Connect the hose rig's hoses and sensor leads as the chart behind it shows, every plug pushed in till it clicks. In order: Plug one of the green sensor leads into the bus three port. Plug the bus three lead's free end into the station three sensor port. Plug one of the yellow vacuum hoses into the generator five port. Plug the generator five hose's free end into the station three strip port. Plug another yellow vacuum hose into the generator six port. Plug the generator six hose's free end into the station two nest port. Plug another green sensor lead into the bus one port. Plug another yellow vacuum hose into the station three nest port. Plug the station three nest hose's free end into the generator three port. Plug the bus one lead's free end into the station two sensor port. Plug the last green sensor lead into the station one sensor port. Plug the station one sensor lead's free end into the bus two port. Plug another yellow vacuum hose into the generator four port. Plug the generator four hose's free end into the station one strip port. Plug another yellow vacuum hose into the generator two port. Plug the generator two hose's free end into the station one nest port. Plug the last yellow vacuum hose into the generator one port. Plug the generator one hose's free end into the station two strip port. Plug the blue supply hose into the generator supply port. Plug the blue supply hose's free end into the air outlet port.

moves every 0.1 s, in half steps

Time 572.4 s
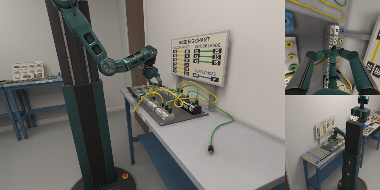C518 R525559495552577537585448490002t500490652i507504649m491505651e452521445

R503486498487476475500
R503486498485476476500
R502488499483476477500
R502490499482476478500
R503488498482476478500
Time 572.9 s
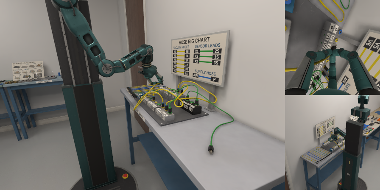C518 R527556494559571540571432516002t500490652i507504650m491505651e449522445

R504488500482476478500t500505498
R504488500481476481500
R503490498479476482500i498499499m507496497
R503488498478476483500t500506497i497498498m508496496
R503490498476476484500
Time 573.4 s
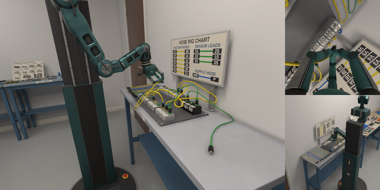C518 R528553494562567541551426544001t500490652i507504649m492505652e447523446

R504490500477476486500
R504490500475476487500t500498501i503502504m498501501
R506488499475476487500t500502500i502501502m502499499
R505488497475476490500t500506497i497498498m508496496
R505490497473476491500t500508496i494497496m510495495
